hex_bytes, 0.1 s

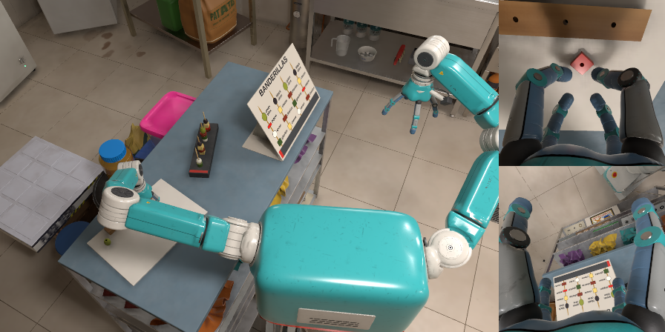R 436 878 885, 0 100 0, -99 0 12, 126, tips 0 -73 123, 72 0 123, 0 72 123, -72 0 123. L -441 1253 824, 1 100 1, -15 -1 99, 34, tips 0 24 123, 24 0 123, 0 -24 123, -24 0 123. Base. Camera 1313, -4 78 62, 100 5 0

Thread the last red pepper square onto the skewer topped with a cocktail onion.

80080080080080080000080080080080080080080080080080080080082B82E8608017FF839C148007E37EE7EE8008028008207F98258007F3800800800
